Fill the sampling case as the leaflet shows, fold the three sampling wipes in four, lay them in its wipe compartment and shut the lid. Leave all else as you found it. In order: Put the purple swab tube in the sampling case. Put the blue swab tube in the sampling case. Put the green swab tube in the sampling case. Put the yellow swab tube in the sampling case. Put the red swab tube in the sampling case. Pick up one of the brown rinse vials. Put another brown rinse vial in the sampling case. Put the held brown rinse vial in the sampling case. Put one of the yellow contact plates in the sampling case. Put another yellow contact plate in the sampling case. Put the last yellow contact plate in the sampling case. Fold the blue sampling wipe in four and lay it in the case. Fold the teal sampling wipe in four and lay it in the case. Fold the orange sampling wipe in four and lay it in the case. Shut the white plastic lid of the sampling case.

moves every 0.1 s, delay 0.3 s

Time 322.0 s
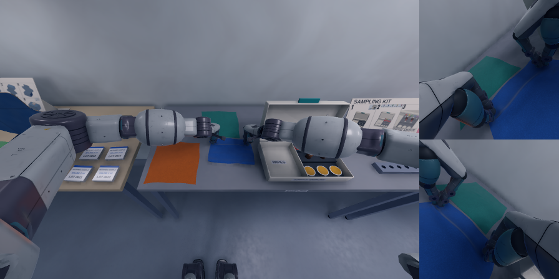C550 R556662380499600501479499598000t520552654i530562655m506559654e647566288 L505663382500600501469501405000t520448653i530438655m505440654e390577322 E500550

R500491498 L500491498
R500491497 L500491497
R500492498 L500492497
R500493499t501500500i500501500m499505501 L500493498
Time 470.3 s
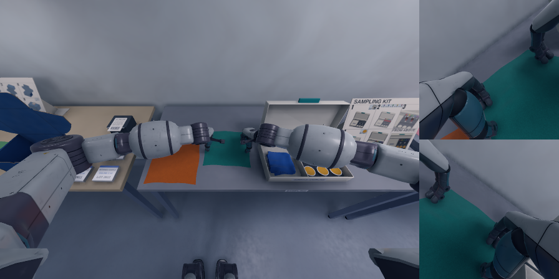C550 R552662374500600501493499600044t521526653i529590655m506591654e647579283 L498663375500600499488499401036t521470653i530413654m506412654e385593311 E500550

Lt500501500
hold
Ri500501500 L500504500500500500500
R501503500 Lt500501501
R501503500499500500500m500499500
hold
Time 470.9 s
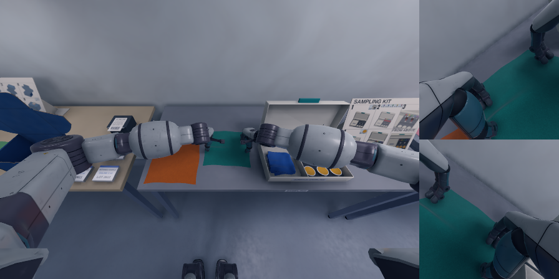C550 R552663374500600500493500600044t521526653i530590655m506591654e647579283 L498663375500600500488500401037t521470652i530413654m506413654e385593311 E500550

L500504500
Rt501499500 Lm500501500
R500504501m500500501
Lt500501500
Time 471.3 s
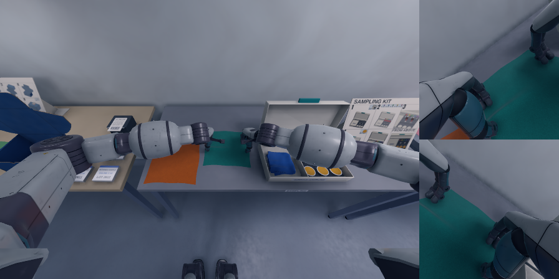C550 R552663374500600500493500600044t520526653i530590654m506590654e647578283 L498663375500600499488499401037t521470653i530412654m506413654e385593311 E500550

hold
Rt501500501m500501501
Ri499501501
R501504499500500500500t502500501m500502501 L500503500
Rt502500500
R500504500 L500504500
Rm499502500
Ri501500500
